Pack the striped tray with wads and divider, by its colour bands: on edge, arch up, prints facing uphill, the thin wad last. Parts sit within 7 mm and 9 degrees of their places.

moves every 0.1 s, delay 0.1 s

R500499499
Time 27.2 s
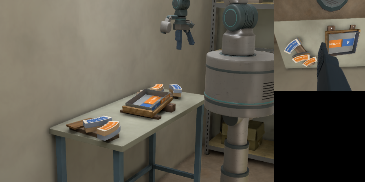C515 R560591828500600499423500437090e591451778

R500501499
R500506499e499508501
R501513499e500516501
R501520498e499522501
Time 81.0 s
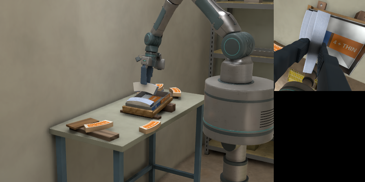C515 R513640803487597479551524583023e565499779

R500523500502500498500
R500526500
R501526501501500500500
R502522501
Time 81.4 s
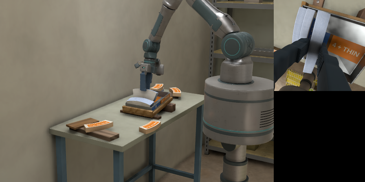C515 R512650803490598481551521583023e560505781

R501517500501501500500
R501510499
R501505499
hold
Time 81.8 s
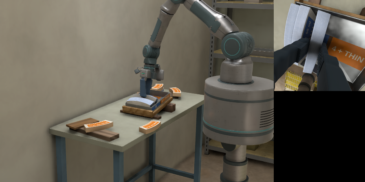C515 R513657803490598482552520583023e557511784

R501499500
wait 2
R501499499500500500510
R501499499500500500505
hold
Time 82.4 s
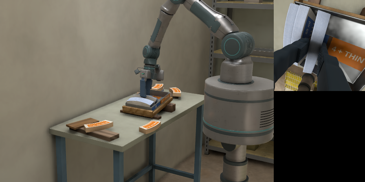C515 R513657803490598482552520583024e557511784

hold
R501495499
R500489498
R499483496
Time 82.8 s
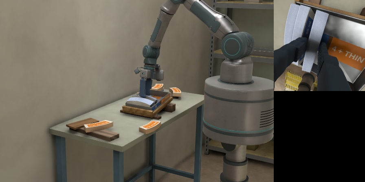C515 R512656803490598482552520583028e557511784

R498478494
R498480497500498500500
R500487506502494500500
R504492520504488500500
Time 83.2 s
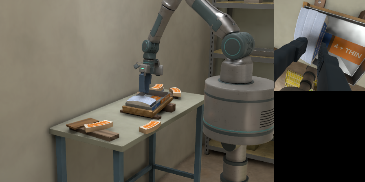C515 R511649802490598482550520584028e559506780

R507489534507481500500
R511489548510473499500
R512495560513466498500
R513501567515463496500
